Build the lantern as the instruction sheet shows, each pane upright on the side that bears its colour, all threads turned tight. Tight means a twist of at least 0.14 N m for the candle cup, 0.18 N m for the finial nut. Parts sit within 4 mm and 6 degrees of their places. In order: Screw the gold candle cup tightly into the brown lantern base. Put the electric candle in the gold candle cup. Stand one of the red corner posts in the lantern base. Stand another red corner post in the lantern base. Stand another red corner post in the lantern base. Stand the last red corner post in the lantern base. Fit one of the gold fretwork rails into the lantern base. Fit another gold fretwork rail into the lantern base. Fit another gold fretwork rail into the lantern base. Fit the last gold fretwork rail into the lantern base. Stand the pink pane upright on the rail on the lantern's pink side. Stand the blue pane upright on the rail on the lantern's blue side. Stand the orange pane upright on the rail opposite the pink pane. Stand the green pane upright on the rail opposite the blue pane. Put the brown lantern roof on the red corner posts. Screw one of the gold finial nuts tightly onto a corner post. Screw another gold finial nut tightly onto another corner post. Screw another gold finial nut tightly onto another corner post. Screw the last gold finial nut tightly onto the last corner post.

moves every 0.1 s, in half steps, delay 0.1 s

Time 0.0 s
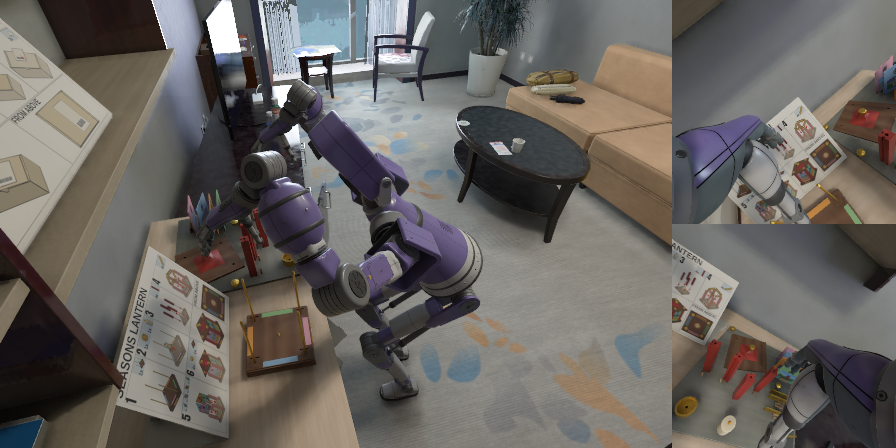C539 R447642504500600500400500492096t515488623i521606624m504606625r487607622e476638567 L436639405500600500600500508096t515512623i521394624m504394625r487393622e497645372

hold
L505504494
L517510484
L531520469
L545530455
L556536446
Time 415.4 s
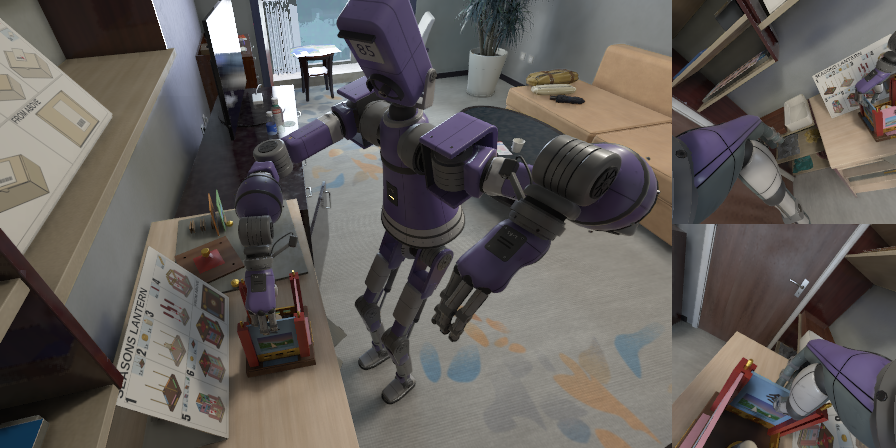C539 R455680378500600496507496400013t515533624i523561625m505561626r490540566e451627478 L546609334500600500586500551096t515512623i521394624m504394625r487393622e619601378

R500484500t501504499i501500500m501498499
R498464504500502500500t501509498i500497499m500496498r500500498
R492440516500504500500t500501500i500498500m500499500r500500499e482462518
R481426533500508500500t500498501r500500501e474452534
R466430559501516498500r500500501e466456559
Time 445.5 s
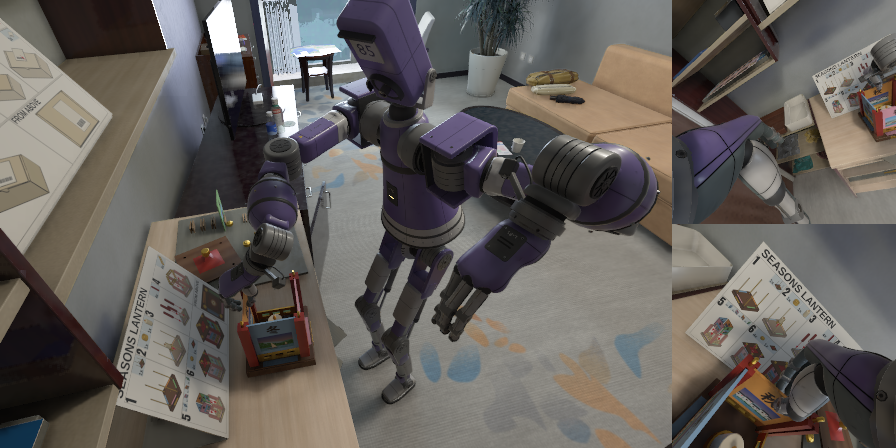C539 R436677390498599515403501478012t514533624i522559625m504561625r490540566e461619464 L546609334500600500586500551096t515512623i521394624m504394625r487393622e619601378

hold
Ri501501500m501500500
hold
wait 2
R500484500
R498464504
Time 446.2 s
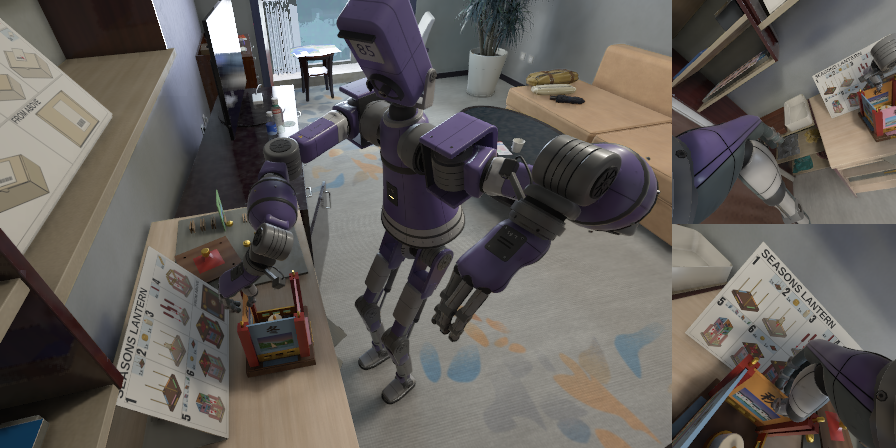C539 R436676390498599516403501478014t514532624i523561625m506561625r490540566e461619464 L546609334500600500586500551096t515512623i521394624m504394625r487393622e619601378

R494442517
R487428534
R478434558498500499500
R467450580
R460472597498500499500
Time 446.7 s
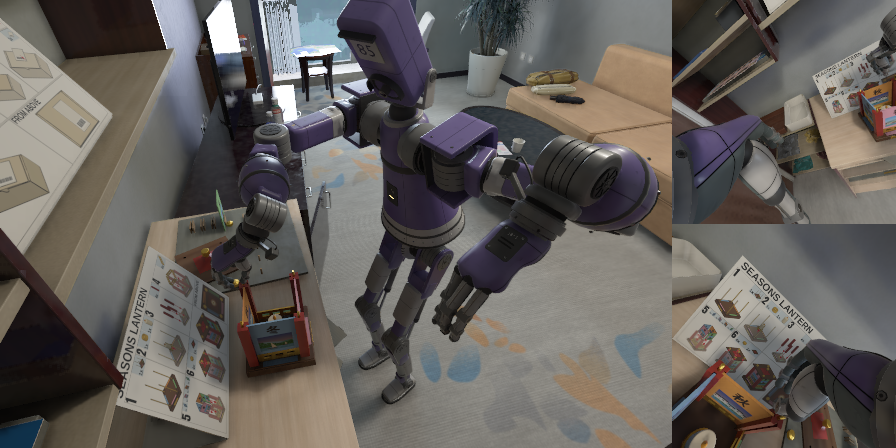C539 R432661401498599514403501478014t514532624i523561625m506561625r490540566e451611476 L546609333500600500586500551096t515512623i521394624m504394625r487393622e619601378

R458492602496498498500
R459506605e453502611
R459510605498500499500e465500610
R460510603498500499500e475502608
R458510602496500498500e483506610
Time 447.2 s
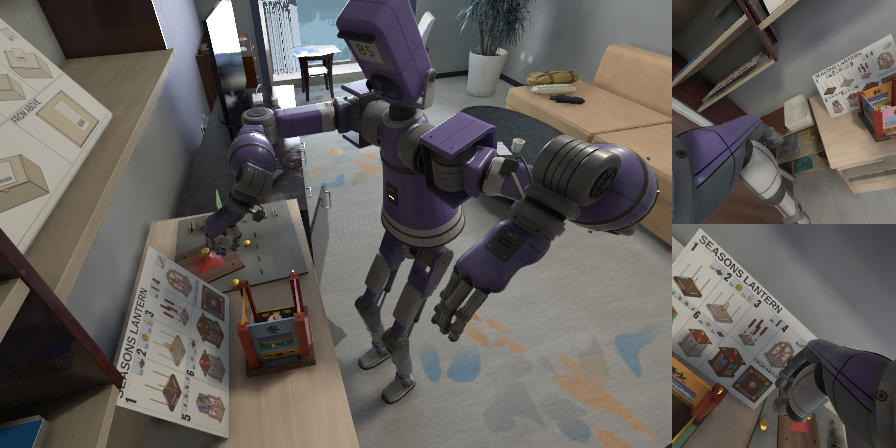C539 R421661428498599511403500477014t514532624i523561625m506561625r490540566e440611504 L546609334500600500586500551096t515512623i521394624m504394625r487393622e619601378

R459512600e490508609
R459510600498498499500e498506606
R460510603498498499500e506504608
R460508603496500498500e516504606
R460508603496500498500e522504603
